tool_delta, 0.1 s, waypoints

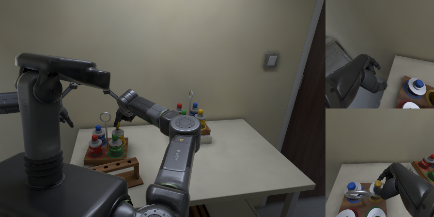R -194 509 960, -45 89 12, 26 0 97, 10, tips 16 28 124, 15 60 125, 7 45 62, -10 42 56, -22 42 51. L -401 481 894, 27 90 34, 79 0 -61, 29, tips 15 -16 125, 15 -77 126, 7 -44 74, -10 -40 66, -21 -39 60. Base. Camera 649, 1 41 91, 100 -3 0

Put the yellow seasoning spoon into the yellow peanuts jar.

R493500514500500500490t502520493i503481493m500500500r500500500l500500500 L500500500500500501500t500500500i500500500m500500499r500500498l500500500 B500500500
